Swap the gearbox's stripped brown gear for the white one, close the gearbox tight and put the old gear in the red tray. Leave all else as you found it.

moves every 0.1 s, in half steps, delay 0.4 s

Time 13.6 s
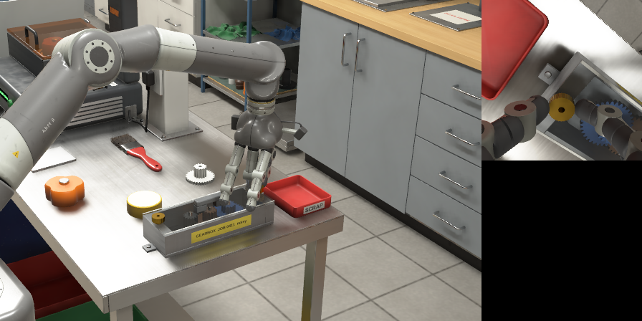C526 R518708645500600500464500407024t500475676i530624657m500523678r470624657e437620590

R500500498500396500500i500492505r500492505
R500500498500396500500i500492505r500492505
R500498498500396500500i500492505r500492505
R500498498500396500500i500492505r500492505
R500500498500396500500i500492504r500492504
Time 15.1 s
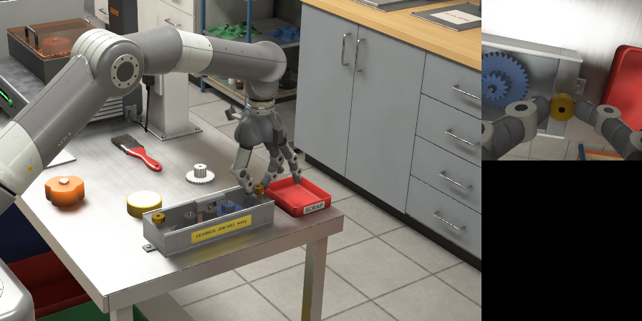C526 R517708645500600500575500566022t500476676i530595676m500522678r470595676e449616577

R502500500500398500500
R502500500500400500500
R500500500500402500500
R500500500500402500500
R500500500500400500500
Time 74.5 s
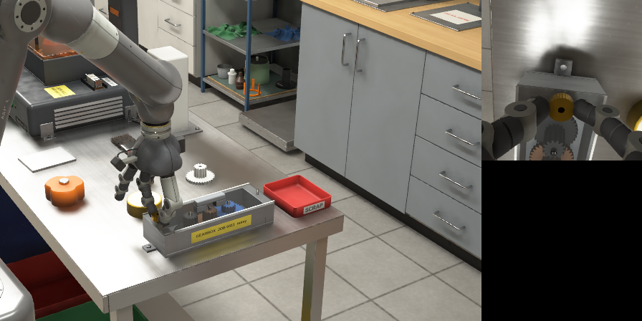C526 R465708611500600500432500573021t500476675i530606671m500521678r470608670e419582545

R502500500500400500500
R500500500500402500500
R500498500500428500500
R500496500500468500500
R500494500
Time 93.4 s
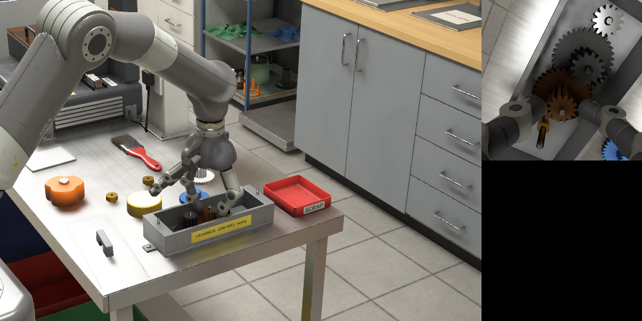C526 R491714628500600500413500550032t500471676i530624657m500527678r470625657e441597558

Rt500501500m500497500
Rt500504499i500496503m500493498r500498502
Rt500505500i500501500m500495500r500500499
Rt500504500
Rt500499500m500501500
Rt500501499i500498502m500495498r500502498
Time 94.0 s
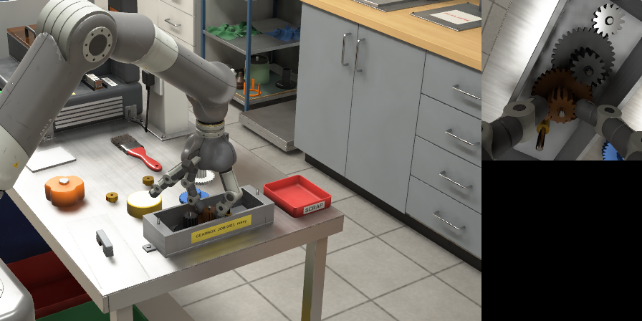C526 R491715628500600500413500550025t500475676i530624657m500523678r470625657e441597558

Rt500505498i500493506m500490496r500499500
Rt500508497i500493506m500487495r500496504
Ri500492506r500494505
R500492500t500508498i500492506m500488496r500494504
R500480500i500492506r500494504
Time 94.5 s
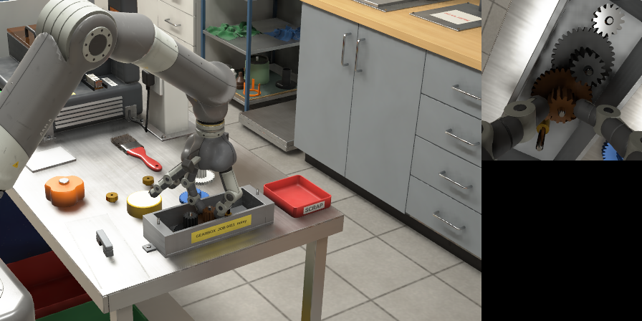C526 R491714628500600500413500550022t500476675i530624658m500521678r470620661e441597558

R500472500i500492505r500495503
R500470500i500492505r500494504
R500468500i500492505m500487496r500493504
R500468500i500492505
R500470502i500492505
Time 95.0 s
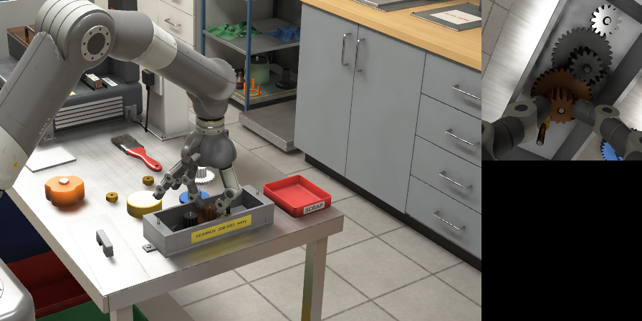C526 R491712628500600500413500550020t500477675i530612667m500520677r470610669e440596558

R503472506500502500500i500494503r500496502
R507476519500510500500
R512484543500526500500r500496502
R518494572500544500500i500497501r500497501
R525502596500562500500
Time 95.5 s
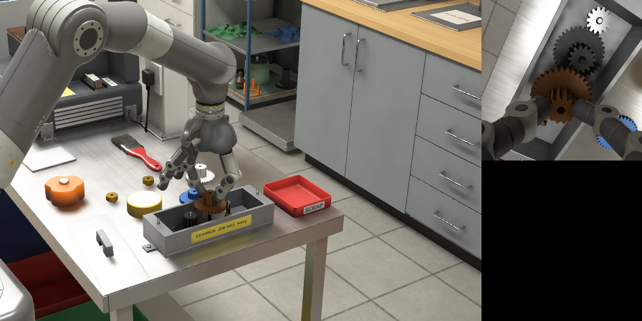C526 R491704628500600500414500550020t500477675i530600674m500520678r470602673e438594556

R529508607500572500500r500497501
R527514607500572500500
R525522598502570498500
R521540582502566498500
R516552562502558500500
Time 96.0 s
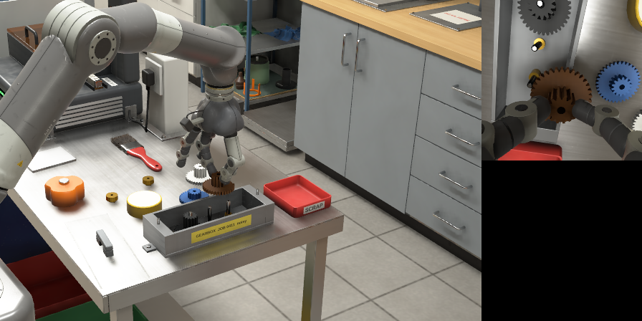C526 R496701646500600500440500580020t500477675i530595676m500520678r470597675e441601567

R511558539502544500500
R506550517502528498500
R503536504502512498500
R502524500
R502516500
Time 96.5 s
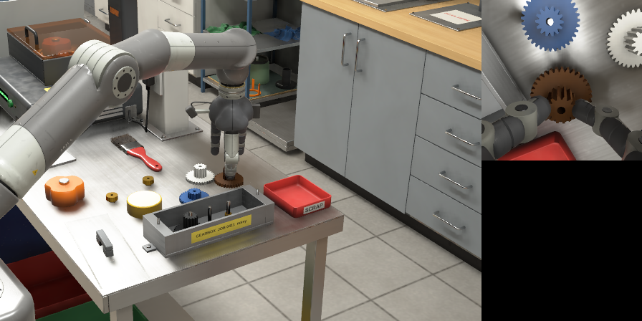C526 R501709667499600499493501600020t500477675i530595676m500520678r470596676e445625588

R500510498
hold
R500500500
hold
hold
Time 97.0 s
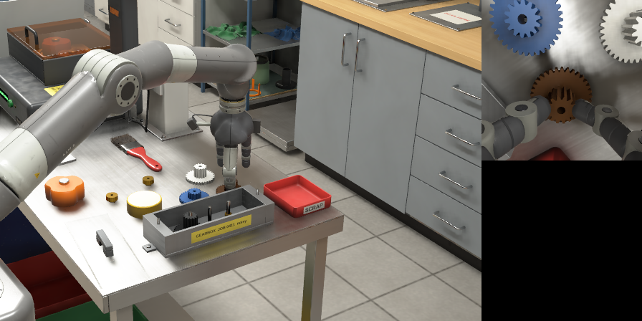C526 R502719670500600500506500600020t500477675i530595676m500520678r470596676e446630591

Rt500504498m500492497
Rt500501500m500499500
Rt500499500m500501500
Rt500498500m500503500
R500488500t500496500m500503500
R500474500t500496500m500504500
R496466503500498500500i500505497m500504500r500505497
R489468510500496500500i500516491r500516491
R473472528500486498500i500517491r500517490
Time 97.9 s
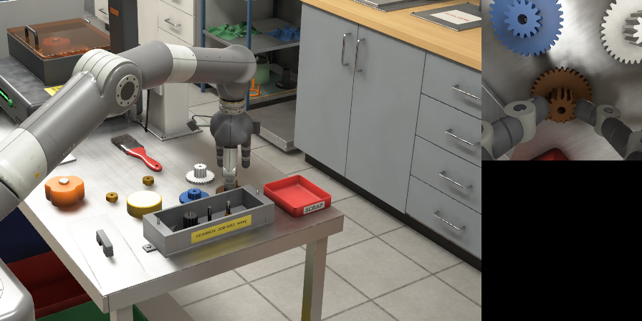C526 R502719670500600500505500600024t500475676i530595676m500522678r470596676e446630591

R458476544500476498500t500499500i500516490r500516490
R445480556499470496500i500514490r500513491
R438484563499466496500i500512491r500511492
R443492556500470498500i500509493r500508493
R457502542502478498500
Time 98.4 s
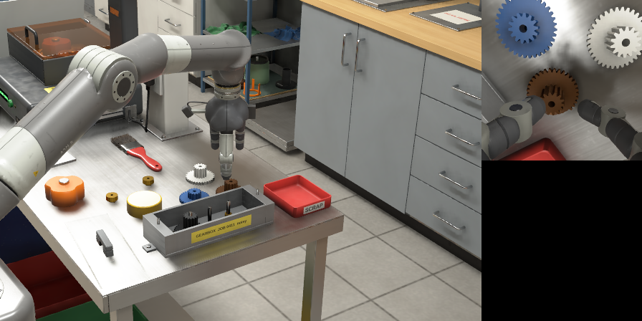C526 R498711674501600500497500600032t500471676i530610668m500526678r470610668e444629592

R477512523502488500500r500503498
R489516512500494500500i500501499
hold
hold
R502498498
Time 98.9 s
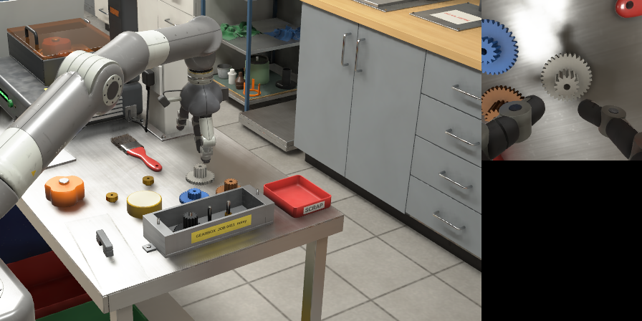C526 R484709688503600501472500596032t500471676i530624658m500527678r470623658e437634599

hold
R500504500
R500514498501502504500
R499526496499504506500
R502532498499502504500
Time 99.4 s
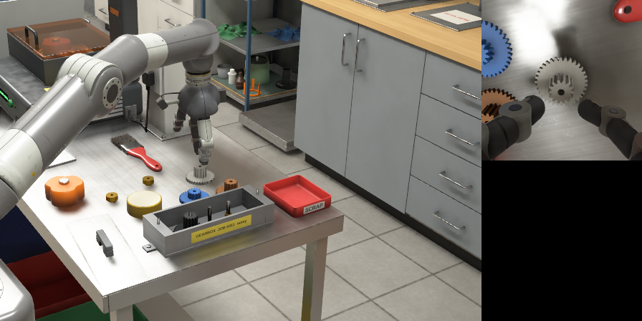C526 R484710689503600501471500596033t500471676i530625657m500527678r470625657e436636600

R500530500
R498522498
R500516498
R500508500
hold
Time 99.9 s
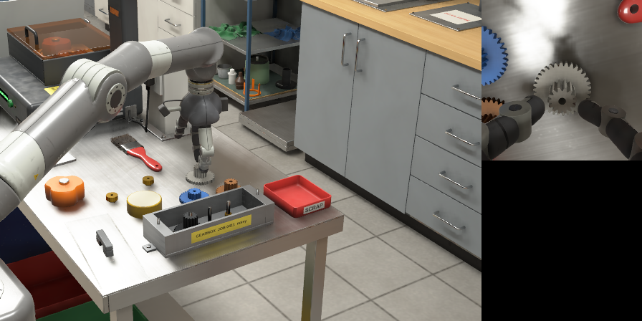C526 R484716688500600500472500596033t500471676i530625657m500527678r470625657e438638601

hold
hold
Rt500508500m500492500
Rt500502499m500497499
Rt500505499i500497503m500493498r500496503
Rt500505500i500500499m500495500r500500499
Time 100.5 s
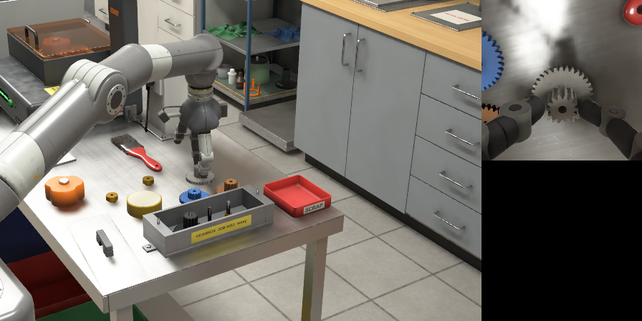C526 R483719688500600500472500596033t500471676i530625657m500527678r470625657e438639601

Rt500504501m500497501r500501499
Rt500501500i500501499m500499500r500502498
Rt500503498i500500499m500494497r500498502
Rt500506497i500497503m500489495r500493506
R500492500t500507497i500493506r500492506
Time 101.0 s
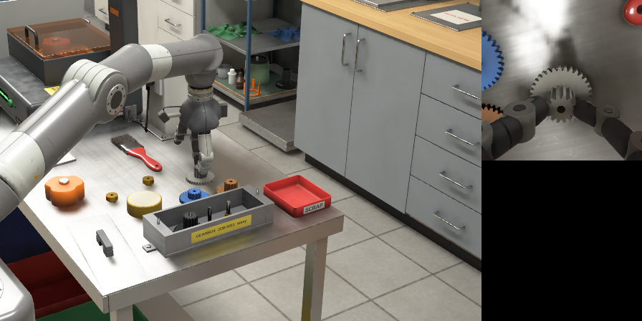C526 R483719688500600500472500596023t500475675i530624658m500521677r470622659e438639601

R500478500t500508497i500493506m500488496r500492506
R501462492500496500500t500508498i500493505r500492506
R503450477500488500500i500494504r500492505
R506448455500480500500r500492505
R509458430500472502500r500492505
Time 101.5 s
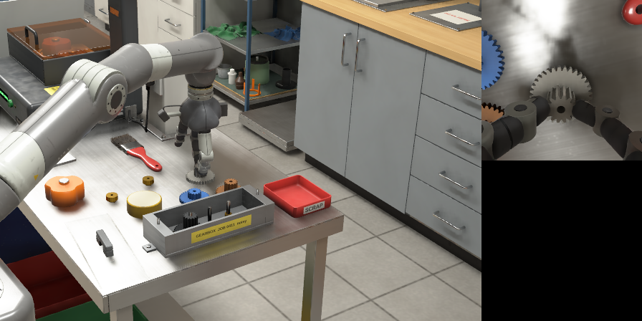C526 R483718688500600500472500596020t500476675i530616664m500520677r470617662e438639601

R512468412498468502500i500502498r500493504
R514476397498464500500r500493504
R514482391500460500500r500493504
R513484389500460500500
R515486389498460500500r500494503
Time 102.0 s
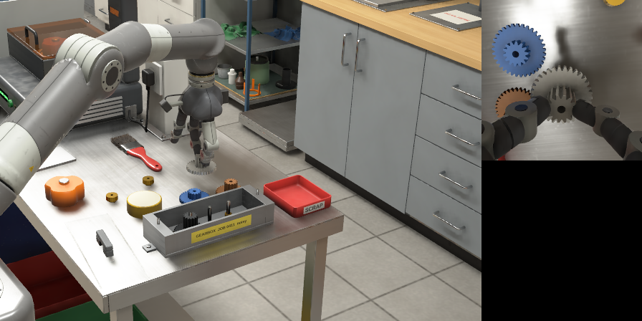C526 R485707679500600501458500591020t500477675i530605672m500520677r470607669e438624592

R514488391498460502500
R514490397498464502500
R512494412498472500500
R508504436498480500500
R505512463498490500500
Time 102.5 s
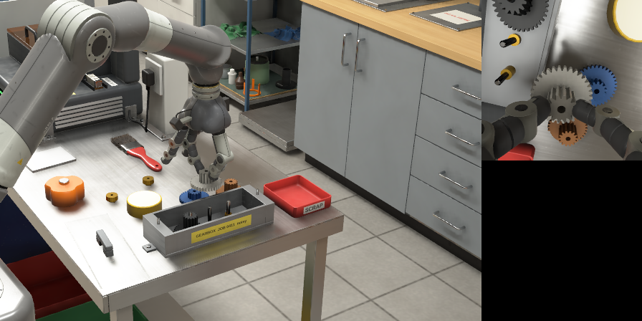C526 R489702647501600501425500566020t500477675i530602674m500520677r470597675e438602570

R504514483
R501508494
hold
hold
hold
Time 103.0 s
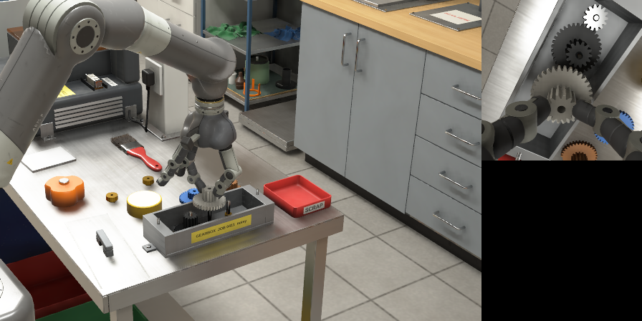C526 R491703628500600500413500550020t500477675i530602674m500520677r470596675e436593556

R502502500
R502504500
R502506500
R500510500
R500510500
R500510500
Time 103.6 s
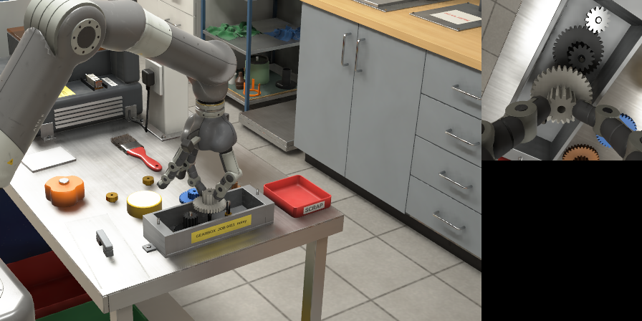C526 R491704628500600500414500550020t500477675i530602674m500520677r470596675e437594556

R500510498
R500512498
R500512500
R500510500
R500510500
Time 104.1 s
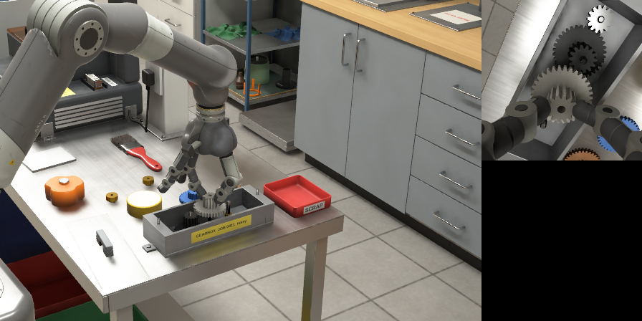C526 R491706628500600500414500550020t500477675i530602674m500520677r470596675e438594557

R500512500
R500512500
R500510500
R500510500
R500510500
